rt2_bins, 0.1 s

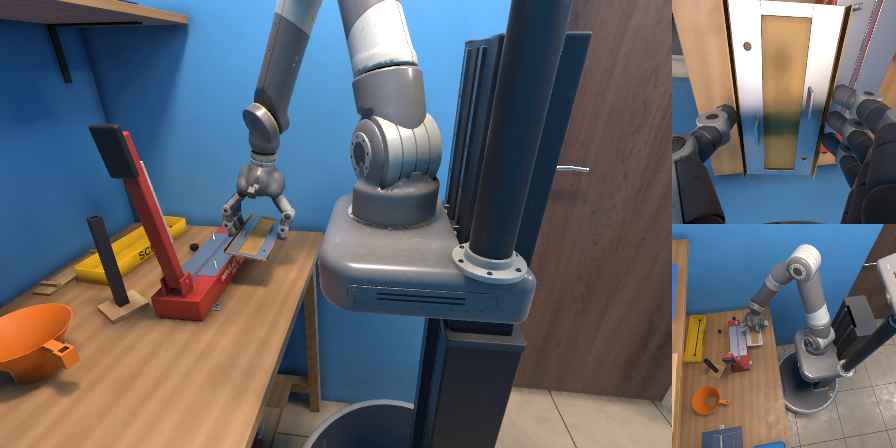R 386 -221 119, 18 -2 -98, 98 2 18, 98, tips 0 -63 176, 30 58 178, 0 58 178, -30 58 178. Base. Camera 85 561 511, 11 -90 -43, -99 -12 -1

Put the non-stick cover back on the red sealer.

0 141 132 130 129 131 127 115 128 128 128 128 128 128 128 128 128 128 128 128 128 128 128
